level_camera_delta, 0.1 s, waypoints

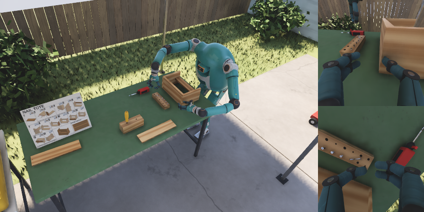R 12 1242 1573, -3 100 -3, -89 -2 45, 16, tips 0 -17 129, 12 16 130, -12 16 130. L 272 1285 1420, -63 25 73, 76 4 65, 50, tips 0 34 145, 12 -33 146, -12 -33 146. Base. Camera 1359, 3 68 73, 100 -5 0

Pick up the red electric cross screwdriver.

R510498494500526498501t500500500i500500500m500500500 L499499500500500500501t500500500i500499500m500500500 B500500500
